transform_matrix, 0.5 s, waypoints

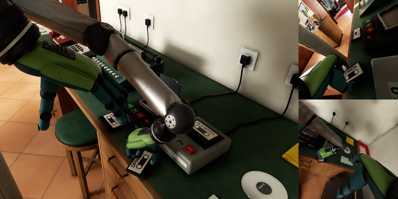R 439 -130 326, 0 0 -100, 90 43 0, 96, tips 15 -12 123, 21 106 124, 4 106 125, -13 107 122, -28 104 102. L 510 68 29, 0 -1 -100, 94 -35 0, 33, tips 15 -14 124, 15 -80 125, 7 -43 74, -10 -40 66, -22 -39 60. Camera 574 -406 548, -8 83 -54, 99 11 2
right matrix: -0.428 0.904 -0.005 0.439 0.904 0.428 0.000 -0.130 0.002 -0.004 -1.000 0.326; gripper: 0.096; thumb: 0.015 -0.012 0.123; index: 0.021 0.106 0.124; middle: 0.004 0.106 0.125; ring: -0.013 0.107 0.122; little: -0.028 0.104 0.102
left matrix: 0.351 0.936 -0.005 0.510 0.936 -0.351 -0.006 0.068 -0.008 -0.002 -1.000 0.029; gripper: 0.033; thumb: 0.015 -0.014 0.124; index: 0.015 -0.080 0.125; middle: 0.007 -0.043 0.074; ring: -0.010 -0.040 0.066; little: -0.022 -0.039 0.060

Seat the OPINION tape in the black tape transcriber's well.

left matrix: 0.351 0.936 -0.004 0.511 0.936 -0.351 -0.006 0.067 -0.007 -0.001 -1.000 0.022; gripper: 0.023; thumb: 0.015 -0.020 0.124; index: 0.015 -0.075 0.125; little: -0.021 -0.039 0.060
